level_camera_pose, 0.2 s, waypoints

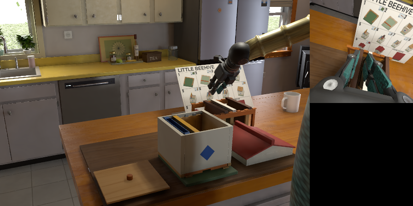R 263 347 1301, -26 74 62, 92 0 39, 21. Base. Camera 567, 0 30 95, 100 1 0
R566587575474574562592500539021 B500500500

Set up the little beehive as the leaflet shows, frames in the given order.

R566591576474574562592500538021
